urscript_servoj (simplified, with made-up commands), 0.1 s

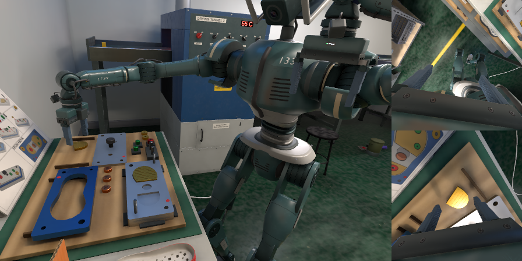R joints 70 54 -67 57 -103 89 -124, 535 -487 59, -1 0 -100, -82 -57 1, 77. L joints 121 56 -69 136 -42 106 -89, 215 193 334, 0 0 -100, 0 -100 0, 110. Torso joints 387. Base. Camera 772 347 444, -66 -63 -40, -71 70 6
right: servoj([1.2176, 0.9459, -1.1753, 0.9915, -1.7994, 1.5534, -2.1689])
right: rq_move(76)
left: servoj([2.1204, 0.9848, -1.2023, 2.3823, -0.7290, 1.8533, -1.5541])
left: rq_move(0)
set_torso([0.387])
set_base([0.000, 0.000, 0.0000])

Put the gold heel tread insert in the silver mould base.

right: servoj([1.2059, 0.9412, -1.1770, 0.9831, -1.7998, 1.5382, -2.1730])
left: servoj([2.1203, 0.9840, -1.2027, 2.3816, -0.7293, 1.8534, -1.5541])
set_base([0.000, 0.000, 0.0002])
